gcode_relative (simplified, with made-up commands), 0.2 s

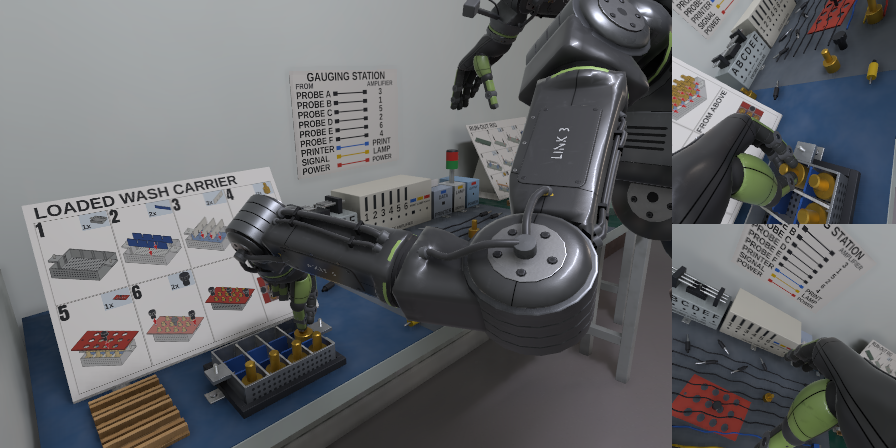R 424 51 363, 0 0 -100, 100 0 0, 96, tips 15 -12 123, 21 106 124, 4 106 125, -13 107 122, -28 104 102. L 248 524 64, 7 -2 -100, -87 50 -7, 4, tips 15 -38 123, 24 -54 124, 7 -59 125, -10 -43 56, -22 -41 51. Base. Camera -326 694 394, 89 -36 -29, -40 -92 -6

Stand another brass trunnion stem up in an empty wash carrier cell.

T2 G91 G1 X-0.2 Y0.5 Z-11.8 A0.0 B0.0 C0.0 S0.0
